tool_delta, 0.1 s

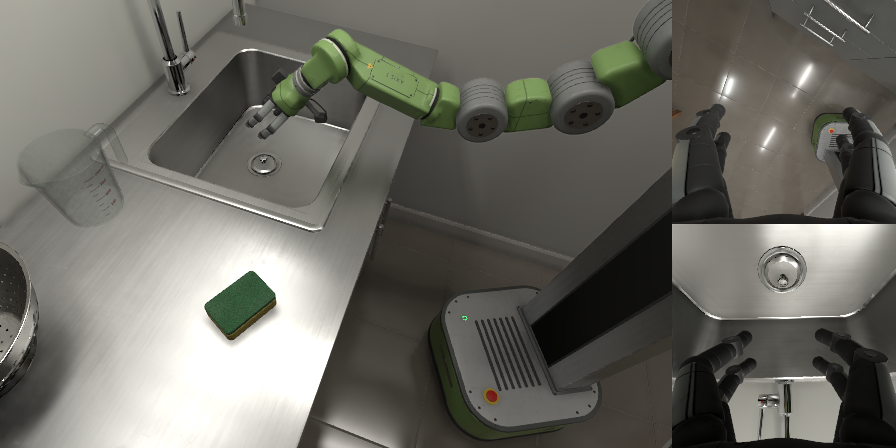R -128 619 748, -61 76 20, -32 -1 -95, 70, tips 18 -43 147, 18 43 147, -18 43 146, -18 -43 146. L 167 567 -183, 0 100 0, -13 0 99, 126, tips 18 74 147, 18 -74 147, -18 -74 147, -18 74 147. Camera 1520, 5 81 59, 100 -6 0

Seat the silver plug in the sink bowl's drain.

R482501463500501500501t500500501i500500500m500500500r500500500 L500500500500500500500
